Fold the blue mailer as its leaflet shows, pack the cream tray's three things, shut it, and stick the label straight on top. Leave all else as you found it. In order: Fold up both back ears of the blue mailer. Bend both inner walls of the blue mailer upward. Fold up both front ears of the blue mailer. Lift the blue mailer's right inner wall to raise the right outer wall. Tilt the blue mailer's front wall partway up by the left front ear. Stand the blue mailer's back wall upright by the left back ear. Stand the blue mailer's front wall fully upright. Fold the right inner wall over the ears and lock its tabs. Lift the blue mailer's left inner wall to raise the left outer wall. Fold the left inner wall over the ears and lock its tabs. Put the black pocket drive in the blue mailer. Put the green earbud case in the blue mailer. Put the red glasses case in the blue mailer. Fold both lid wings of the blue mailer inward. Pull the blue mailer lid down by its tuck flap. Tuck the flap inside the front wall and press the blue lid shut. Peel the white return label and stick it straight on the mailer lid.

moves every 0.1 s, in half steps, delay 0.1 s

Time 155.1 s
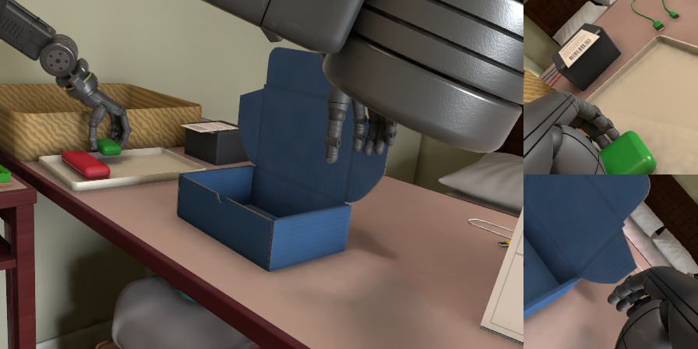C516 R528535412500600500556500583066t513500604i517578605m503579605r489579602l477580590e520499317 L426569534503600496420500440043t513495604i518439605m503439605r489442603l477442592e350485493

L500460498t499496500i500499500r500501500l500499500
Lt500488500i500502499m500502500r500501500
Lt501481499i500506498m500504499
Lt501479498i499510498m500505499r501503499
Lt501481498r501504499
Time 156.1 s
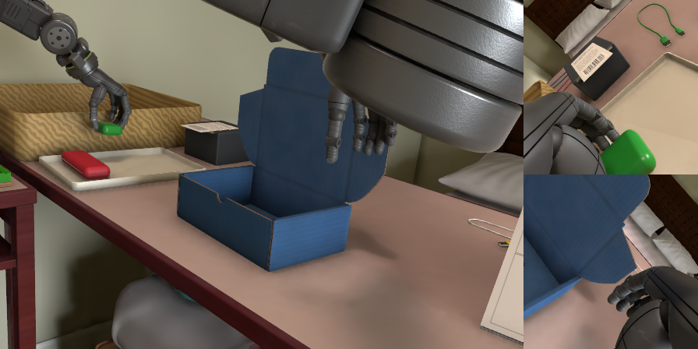C516 R528535413500600500556500583066t513500604i517578605m503579605r489579602l477580590e520499318 L426560534503600496420500440039t514492604i518440605m503440605r490441602l477444592e347481491

L578458408500506500500
L603476382500508500500
L613490370500508500500e558530529
L618496365500510500500e577534534
L620500363500510500500
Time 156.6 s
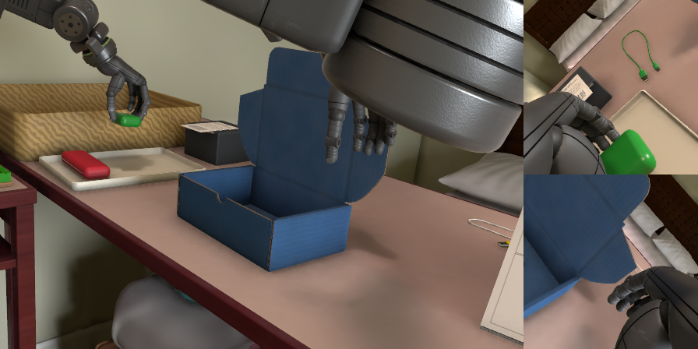C516 R528535412500600500556500583066t513500604i517578605m503579605r489579602l477580590e520499318 L443552515503600495417500444039t514492604i518440605m503440605r490441602l477445592e353484494

L621500361500510500500
L621502361
L621500361500504498500
L621502359e651558507
L621502361500498498500
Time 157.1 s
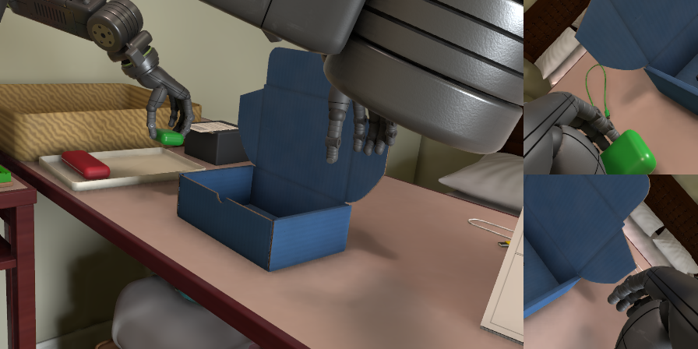C516 R528535412500600500556500583066t513500604i517578605m503579605r489579602l477580590e520499318 L465553490502600495415499448039t514492604i518440605m503440605r490441602l477445592e372493499

L621500361500496498500
L619500361500494500500e675540463
L619500361498494500500e685506452
L619500361500494500500e692468441
L616508366500494498500e686446428
